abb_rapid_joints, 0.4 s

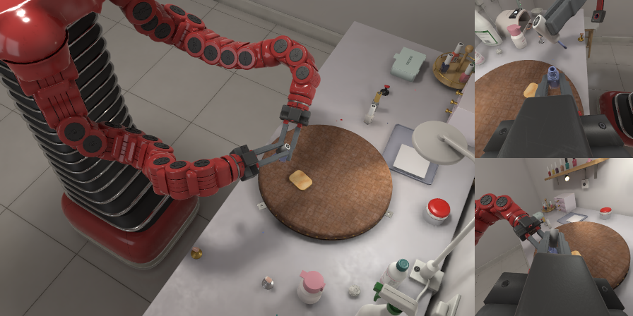R joints 29 9 -29 25 24 -35 -37, 675 44 171, 46 87 -19, 78 -49 -38, 16. L joints 61 19 -31 11 29 -35 -74, 668 86 91, 17 -82 -55, -98 -20 0, 21. Torso joints 532. Camera 941 -618 1129, -30 49 -82, 85 52 0
T_ROB_R: MoveAbsJ [28.5,9.3,-28.7,24.7,24.0,-34.6,-36.8], vmax, fine, tool0;
T_ROB_R: g_MoveTo 16.4;
T_ROB_L: MoveAbsJ [61.4,19.0,-30.9,10.8,29.0,-35.5,-73.6], vmax, fine, tool0;
T_ROB_L: g_MoveTo 20.9;
Set_torso [532.2];

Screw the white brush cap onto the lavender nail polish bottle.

T_ROB_R: MoveAbsJ [45.3,8.0,-28.8,15.2,55.7,-30.5,-79.6], vmax, fine, tool0;
T_ROB_R: g_MoveTo 11.7;
T_ROB_L: MoveAbsJ [61.6,17.9,-32.2,11.5,26.0,-36.4,-73.8], vmax, fine, tool0;
T_ROB_L: g_MoveTo 13.0;
